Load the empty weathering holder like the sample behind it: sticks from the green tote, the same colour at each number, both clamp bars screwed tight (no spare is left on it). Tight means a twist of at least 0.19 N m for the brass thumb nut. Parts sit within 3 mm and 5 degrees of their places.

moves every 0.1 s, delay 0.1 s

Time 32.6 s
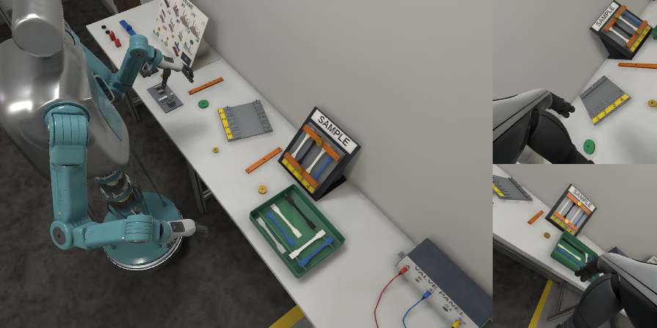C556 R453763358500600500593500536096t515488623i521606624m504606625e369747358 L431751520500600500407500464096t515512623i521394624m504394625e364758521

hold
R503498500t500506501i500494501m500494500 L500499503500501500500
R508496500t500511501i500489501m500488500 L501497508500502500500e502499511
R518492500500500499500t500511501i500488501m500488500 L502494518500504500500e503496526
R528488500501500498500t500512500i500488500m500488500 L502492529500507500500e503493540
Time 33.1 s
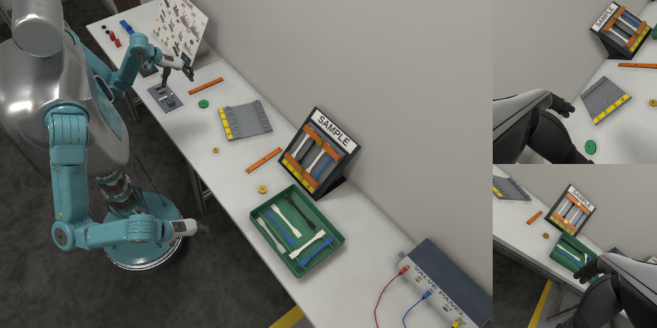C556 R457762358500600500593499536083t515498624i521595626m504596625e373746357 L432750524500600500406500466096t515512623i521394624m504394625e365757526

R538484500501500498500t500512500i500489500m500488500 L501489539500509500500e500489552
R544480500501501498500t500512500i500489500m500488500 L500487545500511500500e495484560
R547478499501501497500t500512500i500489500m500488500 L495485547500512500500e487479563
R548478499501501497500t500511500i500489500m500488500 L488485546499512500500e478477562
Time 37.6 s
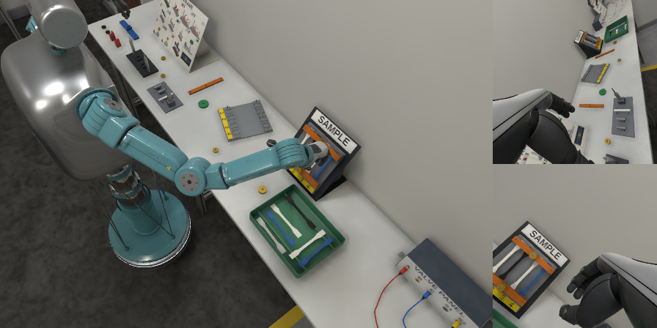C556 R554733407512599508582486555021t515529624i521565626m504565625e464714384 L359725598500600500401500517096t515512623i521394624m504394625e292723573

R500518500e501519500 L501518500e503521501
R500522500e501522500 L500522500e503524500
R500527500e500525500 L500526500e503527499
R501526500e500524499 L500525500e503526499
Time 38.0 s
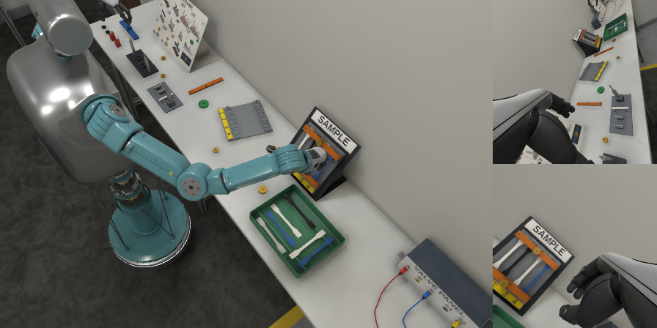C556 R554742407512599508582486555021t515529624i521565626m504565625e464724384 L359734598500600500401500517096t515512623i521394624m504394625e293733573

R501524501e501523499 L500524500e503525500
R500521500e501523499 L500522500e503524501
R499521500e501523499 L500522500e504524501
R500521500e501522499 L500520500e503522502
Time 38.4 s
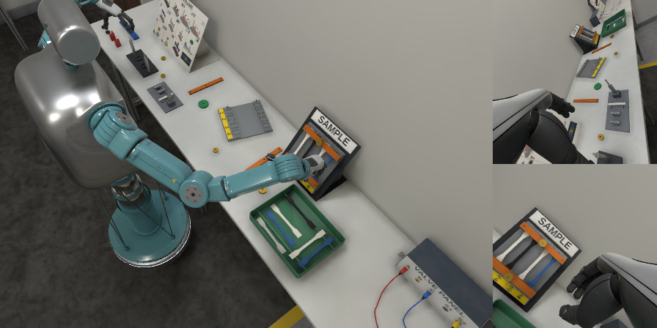C556 R554752407512599508582486555021t515529624i521565626m504565625e464734384 L359744598500600500401500517096t515512623i521394624m504394625e295743573

R500521500e502522499 L500521500e503523502
R500522500e502523499 L501522500e504524502
R500523500e501524499 L501523500e504525501
R500522500e501523499 L500522500e503523501
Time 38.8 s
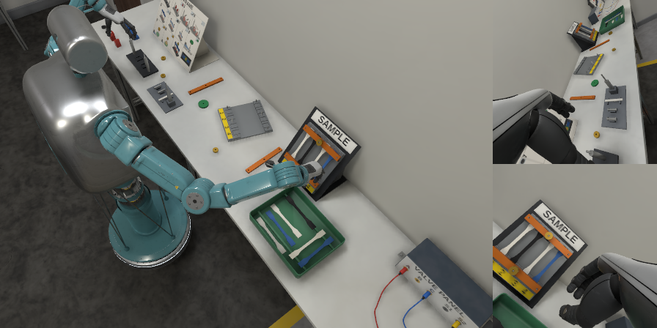C556 R554761407512599508582486555021t515529624i521565626m504565625e464744383 L359753598500600500401500517096t515512623i521394624m504394625e296754573

R500521500e502522499 L500521500e503522502
R500521500e502522499 L500521500e504523502
R500523500e501523499 L500522501e504524501
R500522500e501522499 L500521500e503523501
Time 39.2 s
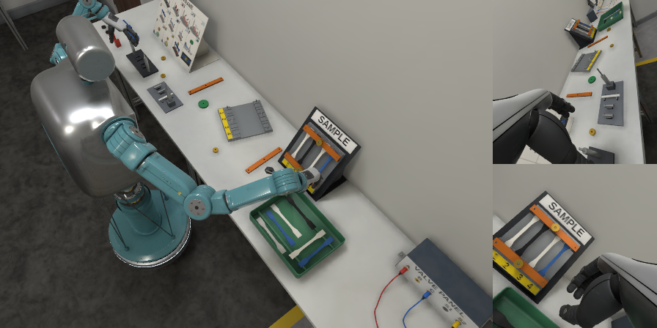C556 R554769407512599508582486555021t515529624i521565626m504565625e465751383 L359761598500600500401500517096t515512623i521394624m504394625e297761573

R500520500e502521499 L500520500499500501500e503522502
R500520500e502521499 L500521500e504522502
R500521500500500501500e502521499 L500521500500500500500e503523501
R500521500e502522499 L500521500e503524501
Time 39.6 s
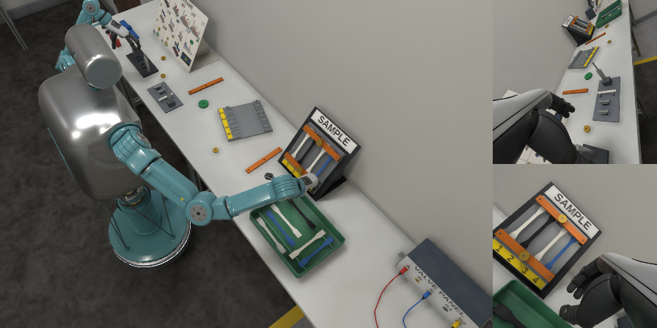C556 R554779407512599508582486555021t515529624i521565626m504565625e465762382 L359771598499600499401499517096t515512623i521394624m504394625e299773573

R500521500500500500500e502524499 L500521500e504525501
R500522500e501524499 L500522500e504525501
R500521500e501523499 L500521500e504524501
R500520500e501523499 L500521500e504524501
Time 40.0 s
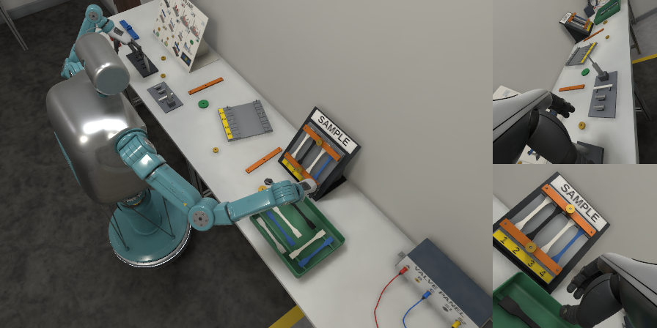C556 R554788407511599508582486555021t515529624i521565626m504565625e466772382 L359780598500600500401500517096t515512623i521394624m504394625e300784574

R500520500e501523499 L500521500e504524501
R500519500e501522499 L499519500e504523502
R499514500e502520499 L499514500e504520504
R499509500e501514499 L499509500e503513503
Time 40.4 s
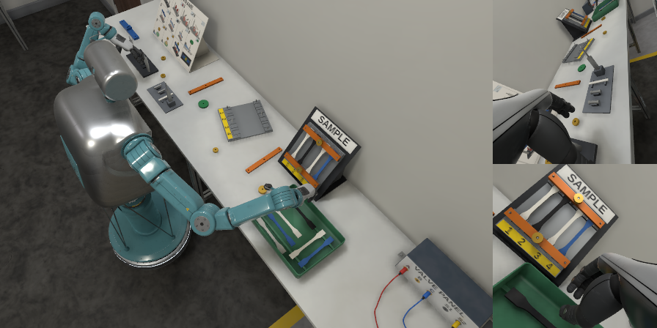C556 R554796407511599508582486555021t515529624i521565626m504565625e466782381 L359788598500600500401500517096t515512623i521394624m504394625e302793575

R500504500 L500505499e501507501
L500501499
L500501500500500500500
R500501500
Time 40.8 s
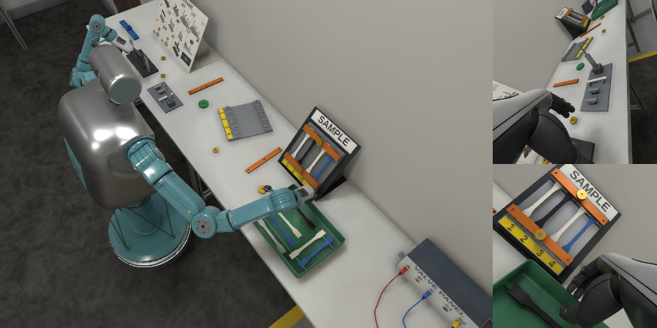C556 R554797407511599508582486555021t515529624i521565626m504565625e467783381 L359789598500600500401500517096t515512623i521394624m504394625e302795575

L500501500
hold
R500502500
R500504499
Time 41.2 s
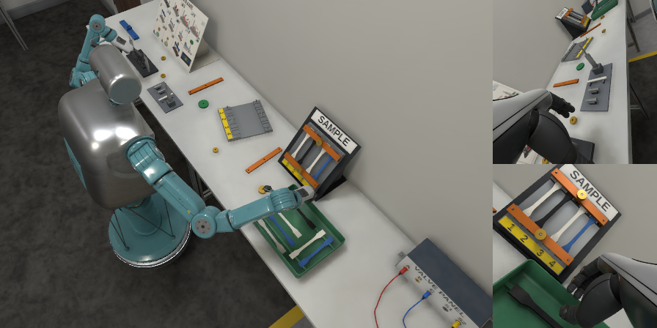C556 R554798407511599508582486555021t515529624i521565626m504565625e467783381 L359790598500600500401500517096t515512623i521394624m504394625e302795575

R500508499
R500515499500500499500
R500521499
R499525498
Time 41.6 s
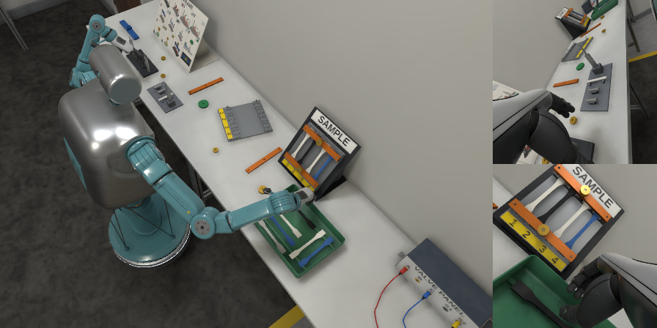C556 R554803406512599508582486555021t515529624i521565626m504565625e465786381 L359790598500600500401500517096t515512623i521394624m504394625e302795575

R499527498
R500524499
R500519500
R500512500
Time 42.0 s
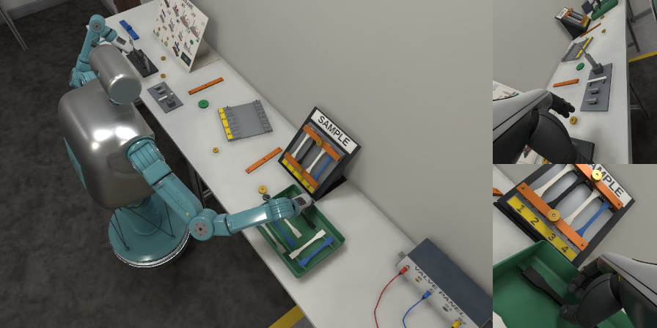C556 R554813406512599508582486555021t515529624i521565626m504565625e463791382 L359790598500600500401500517096t515512623i521394624m504394625e302795575

R500507500
hold
hold
Rt500503500i500495500m500497500
Rt500505500i500494500m500495500
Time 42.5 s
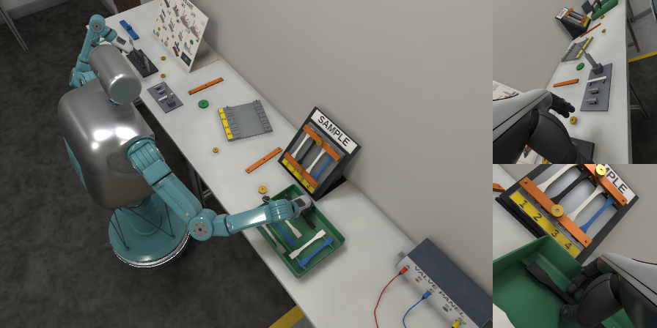C556 R554814406512599508582486555021t515529624i521565626m504565625e462792382 L359790598500600500401500517096t515512623i521394624m504394625e302795575

Ri500493499m500495500
Rt500504500i500493499m500495500
Rt500504500i500494500m500495500
Rt500504500i499500500m500495500
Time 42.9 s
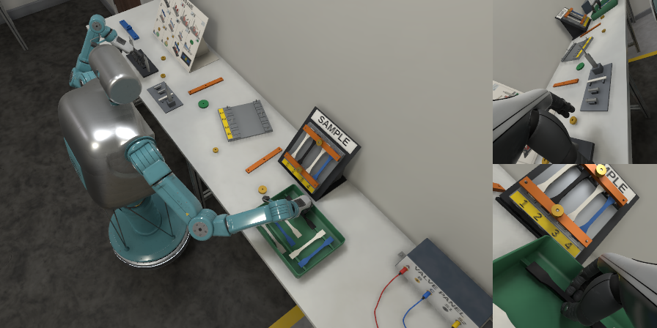C556 R554814406512599508582486555010t515534624i521558626m504559626e462792383 L359790598500600500401500517096t515512623i521394624m504394625e302795575

Rt500504500i500501499m500499499
Rt500503499i500496498m500499499
Rt501504498i500493498m500498498
Rm500497499
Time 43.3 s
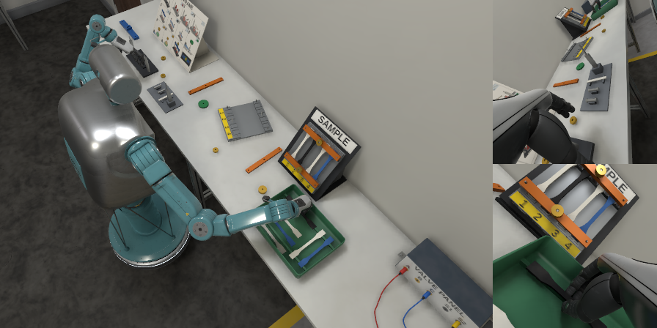C556 R554814406512599508582486555008t515536625i521558625m504558626e462792383 L359790598500600500401500517096t515512623i521394624m504394625e302795575

hold
Rt500504499i500495499
hold
hold
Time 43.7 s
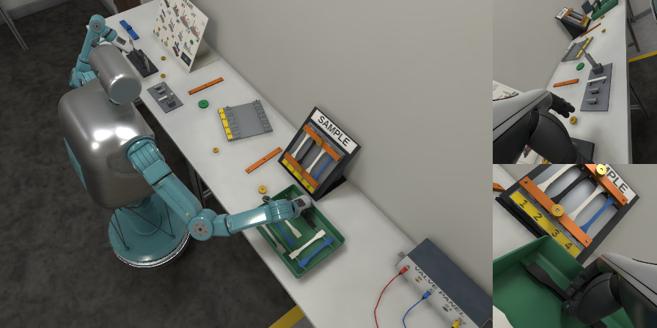C556 R554814406512599508582486555007t515535624i521556626m504557625e462792383 L359790598500600500401500517096t515512623i521394624m504394625e302795575

R500499500
R500497500
R500489500
R500479500
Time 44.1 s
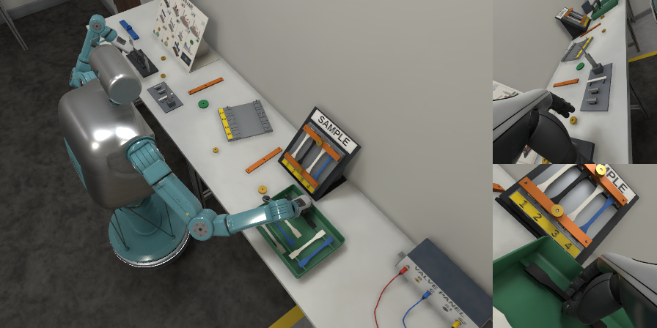C556 R554813406512599508582486555007t515535624i522556626m504557625e463791382 L359790598500600500401500517096t515512623i521394624m504394625e302795575

R500468500
R500459500
R499455502
R498455505500499500500
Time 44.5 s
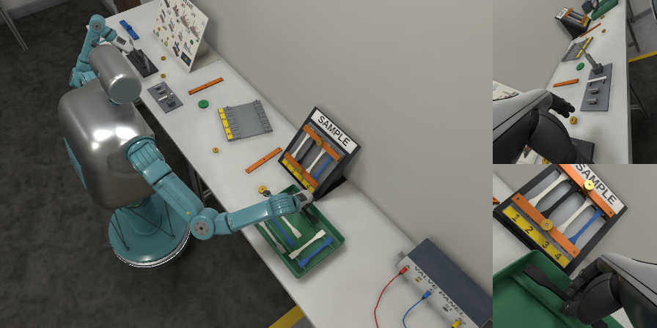C556 R554799406512599508582486555007t515534624i522555626m504557625e466783381 L359790598500600500401500517096t515512623i521394624m504394625e302795575

R495460513500496500500
R491467523501493500500
R486476535501491500500
R482483543500489500500
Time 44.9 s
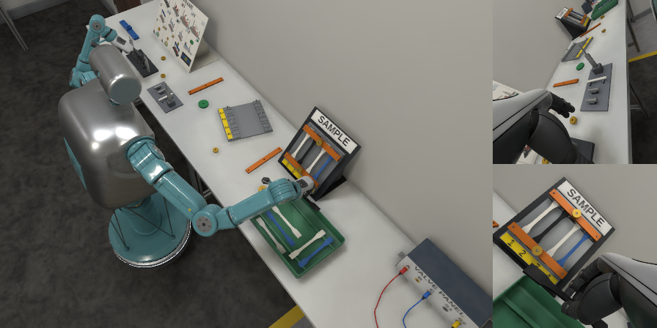C556 R551784413511599509578486561007t515534624i522555626m504557625e469777381 L359790598500600500401500517096t515512623i521394624m504394625e302795575

R480488548500487501500
R480490550500486501500
R480492551501486500500
R479493551501487500500
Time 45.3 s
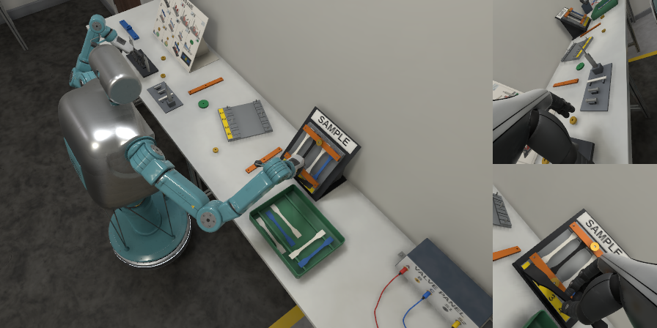C556 R543778434509599510565486574007t515534624i522555626m504557625e473776386 L359790598500600500401500517096t515512623i521394624m504394625e302795575

R479496551500487500500
R479498551500486500500
R479500551501486501500
R479500551501486501500
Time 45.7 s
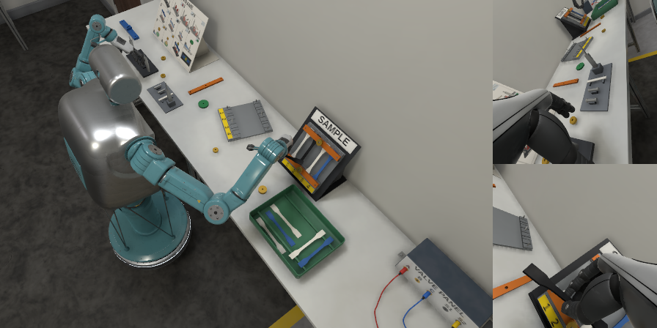C556 R535777452508599511552487584007t515534624i522555626m504557625e477778393 L359790598500600500401500517096t515512623i521394624m504394625e302795575

R479500551501487500500t501506499
R479500551500487500500
R479500552500487500500
R480500552501487500500
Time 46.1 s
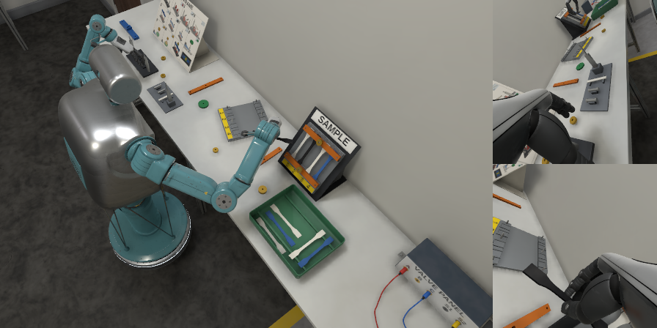C556 R526777474505599512535487593007t515535625i522555626m504557625e482780406 L359790598500600500401500517096t515512623i521394624m504394625e302795575

R480501551501486500500
R480503550500486500500
R480509548500487500500
R481516546501487500500
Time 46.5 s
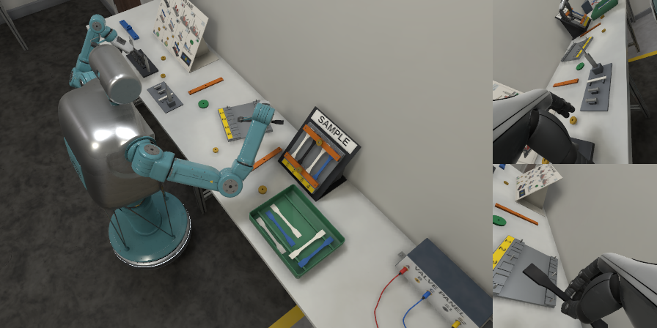C556 R516778498502599513513487598007t515535625i522555626m504557625e485780425 L359790598500600500401500517096t515512623i521394624m504394625e302795575

R482523544501487500500
R483529542500487500500
R483533541500487500500
R483534541500487500500
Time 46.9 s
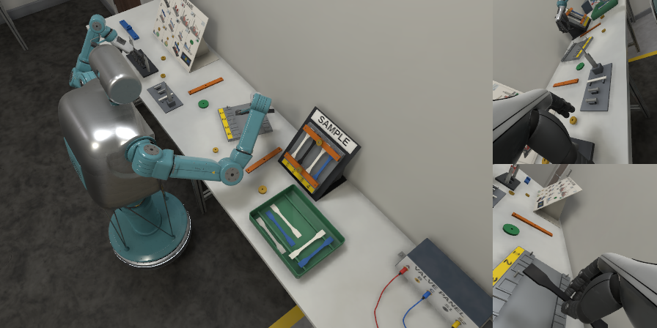C556 R509788516499599513494487599007t515535625i522555626m504557625e483784437 L359790598500600500401500517096t515512623i521394624m504394625e302795575

R485532538500488500500
R486528534501489500500
R489521525501491500500
R493514517500494500500
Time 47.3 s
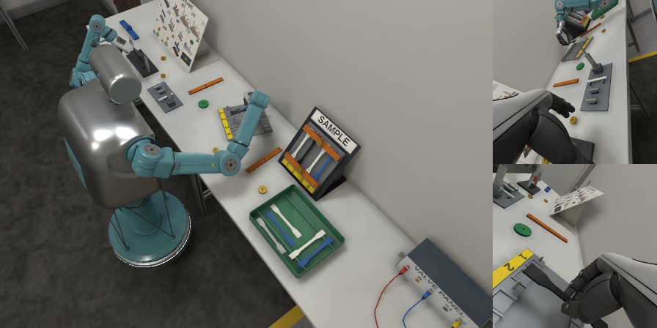C556 R502801532497599513478487597007t515535625i522555626m504557625e480787448 L359790598500600500401500517096t515512623i521394624m504394625e302795575

R497507509
hold
hold
R500501500
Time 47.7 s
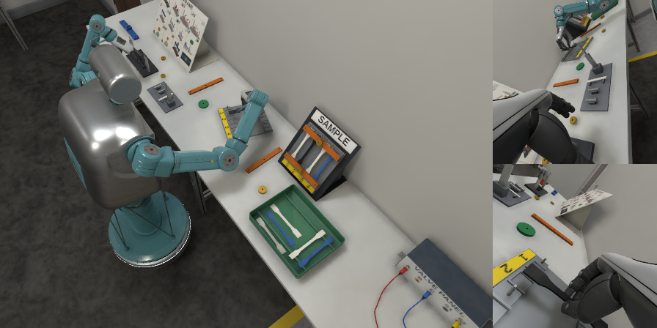C556 R501804535496599513474487596007t515535625i522555626m504557625e479786450 L359790598500600500401500517096t515512623i521394624m504394625e302795575

R499503500
R499507500500501501500
R500511499
R500514499500502501500
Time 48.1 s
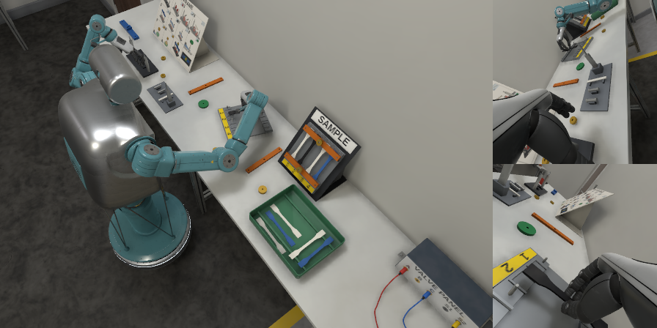C556 R501806535495599513475487596007t515535625i522555626m504557625e479788450 L359790598500600500401500517096t515512623i521394624m504394625e302795575

R499515499
R499514499500501501500
R499511499
R499507500
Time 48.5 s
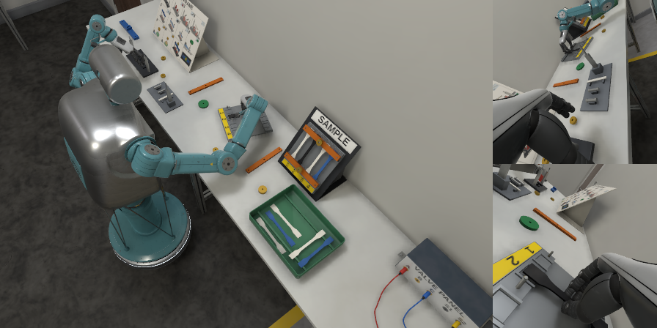C556 R500812535495599513477486596007t515535625i522555626m504557625e478791449 L359790598500600500401500517096t515512623i521394624m504394625e302795575

R499504500
Rt502506498m500499500
R499502500
hold
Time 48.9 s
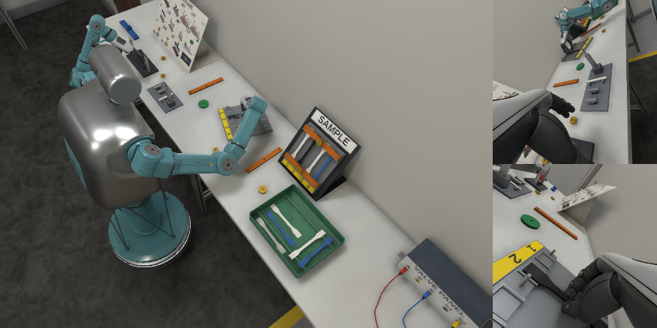C556 R500813535495599513477486596007t515535624i522555626m504557626e477792448 L359790598500600500401500517096t515512623i521394624m504394625e302795575

hold
Rt501504499i499497499m500499500 L502498502500498500500
Rt500501500i500499500 L505495503500495500500e494492502
Rt500499500i500501500m500501500 L508490506500491500500e489484503
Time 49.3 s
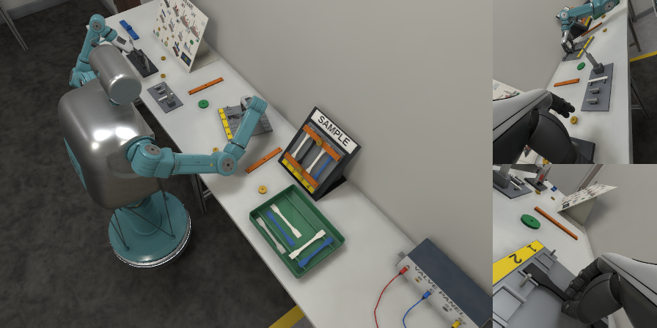C556 R500813535495599513477486596007t515535624i521556626m504557626e477792448 L360789598500600500401500513096t515512623i521394624m504394625e301794575

Rt500499500i500501500m500502500 L511487508500487500500e489478505
Rt500498500i500502500m500503500 L515483511500483500500e491475508
R500501499t500497500i500503500m500503500 L518481512500482500500e495476511
R500500499t500496500 L517481511500483499500
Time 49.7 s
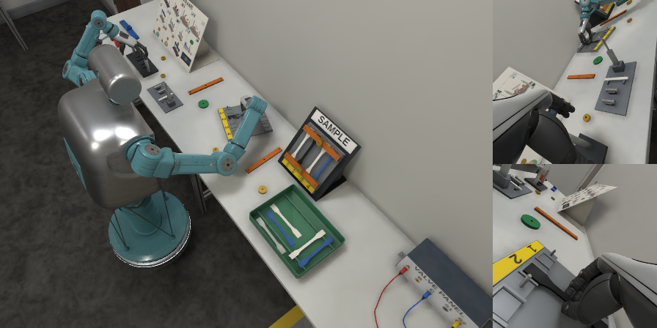C556 R500813535495599513477486596010t514534624i521557626m504559626e477791448 L365783602499600500400499494096t515512623i521394624m504394625e298786577

R500497499 L514484510501485499500
R501494495t501496501 L510488507501489499500
R503491488500499500500t501496501i500504500m500503500 L507492504500493500500
R505490476499497500500t500498500i500506499m500504499 L503497502500496500500
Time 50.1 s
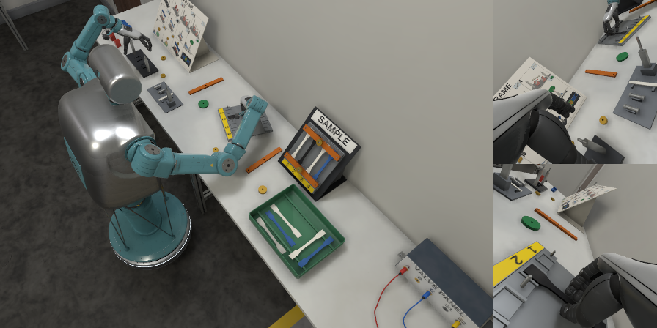C556 R500811532495599513476486596017t515529625i521560626m504562626e478791447 L371777606500600500403500475096t515512623i521394624m504394625e299777582

R507491465499496500500i500505500
R510494454499496499500
R511498445498495500500m501490497
R511495446499494500500m500497500
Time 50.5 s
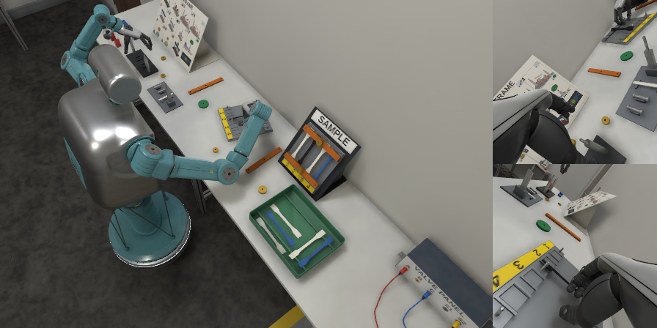C556 R504807515495599512470487595022t515529624i521565626m504565625e480792434 L371777606500600500404500473096t515512623i521394624m504394625e299777582

R510494446498494499500
R511495446498494499500
R511495445498494500500
R511495446499494500500
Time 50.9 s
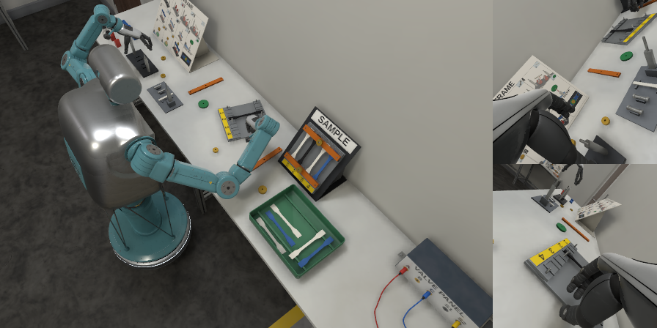C556 R508805495496599510463489592021t515529624i521565626m504564625e481791423 L371777606500600500404500473096t515512623i521394624m504394625e299777582

R511495446499495500500
R511494446499495500500
R511494446498494499500e498485468
R511495446498494499500e497479466
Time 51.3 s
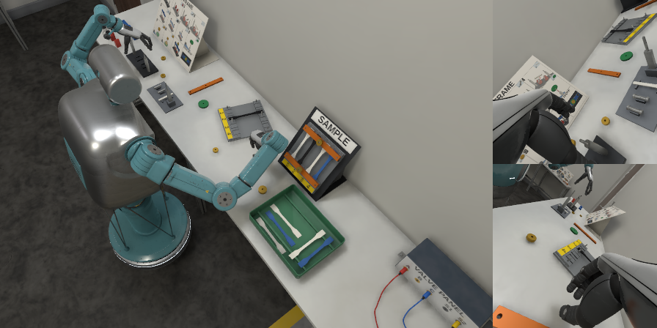C556 R513803469496600508455491589021t515529624i521565626m504564625e480786405 L371777606500600500404500473096t515512623i521394624m504394625e299777582

R511495446499494500500e496475465 L500499500
R510494446499495500500e495477470
R511495447499495499500e495477474
R511495447499494499500e495478478
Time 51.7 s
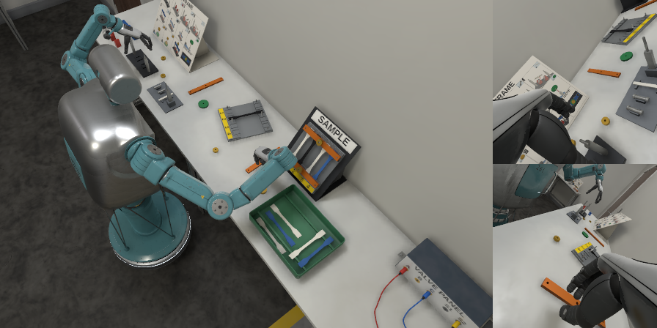C556 R518800447496600507448492585021t515529624i521565626m504564625e477776392 L371776606500600500404500473096t515512623i521394624m504394625e299777582

R510495447498494499500e496478482
R509495452498495500500e497481488
R508495459499496500500e498483492
R506497471499497500500
